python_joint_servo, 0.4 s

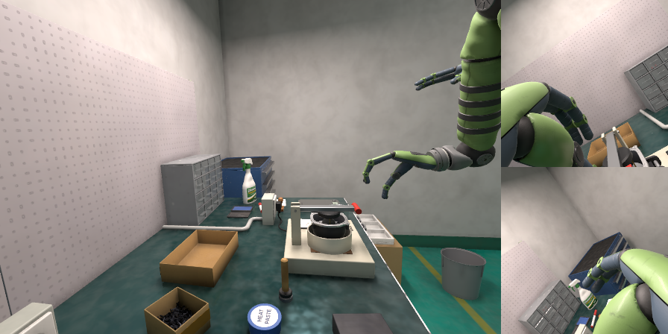R joints -9 -23 23 140 62 -17 6, 459 -52 542, 54 77 -34, 84 -54 10, 118, tips 15 -28 141, 23 110 144, 6 110 144. L joints -37 34 0 137 83 -92 -23, 515 165 244, 48 47 -74, -53 -52 -67, 55, tips 15 -6 146, 23 -75 144, 6 -75 144. Torso joints 486. Camera 146 852 434, 83 -54 -16, -55 -83 -6
right.servo_j([-0.158, -0.399, 0.410, 2.441, 1.089, -0.291, 0.106])
right.gripper.move(0.118)
right.move_thumb(0.015, -0.028, 0.141)
right.move_index(0.023, 0.110, 0.144)
right.move_middle(0.006, 0.110, 0.144)
left.servo_j([-0.653, 0.602, 0.004, 2.388, 1.444, -1.613, -0.400])
left.gripper.move(0.055)
left.move_thumb(0.015, -0.006, 0.146)
left.move_index(0.023, -0.075, 0.144)
left.move_middle(0.006, -0.075, 0.144)
torso.move(0.486)

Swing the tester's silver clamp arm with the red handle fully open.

left.servo_j([-0.633, 0.691, -0.039, 2.378, 1.387, -1.646, -0.311])
left.gripper.move(0.048)
left.move_thumb(0.015, -0.007, 0.146)
left.move_index(0.023, -0.074, 0.144)
left.move_middle(0.006, -0.074, 0.144)
